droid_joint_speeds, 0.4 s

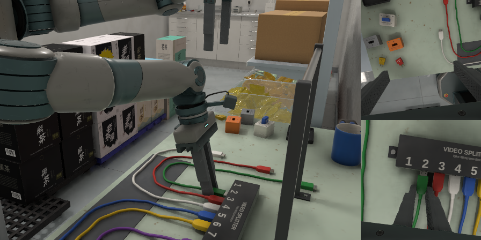R joints 85 0 -98 76 -108 78 -101, 677 108 837, 26 0 -97, 0 -100 0, 19. L joints 97 56 -70 96 -83 115 -137, 583 398 1119, 0 0 -100, 0 -100 0, 128. Torso joints 672. Camera 876 -518 1256, -37 85 -36, 91 41 1

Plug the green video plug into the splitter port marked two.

[-0.01, -0.03, 0.01, -0.15, 0.02, -0.03, -0.11, 1.00, 0.00, -0.01, 0.00, -0.02, -0.01, 0.00, -0.01, 0.00, 0.000]
